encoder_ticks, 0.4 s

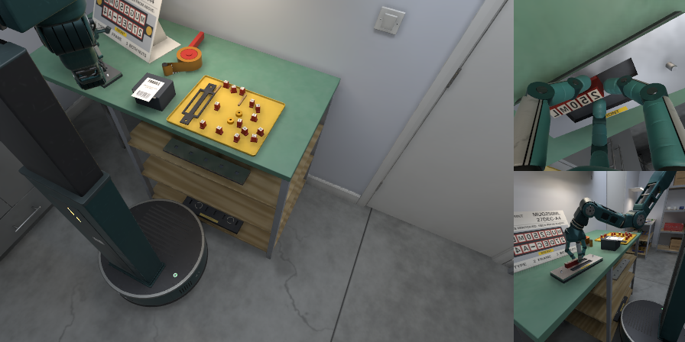R joints -56 30 81 -21 -78 -148, 400 404 942, -2 -1 -100, -93 -38 2, 22, tips 0 -21 153, 13 8 150, -19 11 152. Torso joints 756. Base. Camera -354 -683 1836, 52 21 -82, 44 -90 5
1414,2391,2969,1810,1161,361,22,0,-21,153,13,8,150,-19,11,152,756,0,0,2048

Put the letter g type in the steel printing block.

1414,2399,2994,1812,1129,349,28,0,-23,153,19,11,152,-20,11,152,756,0,0,2048
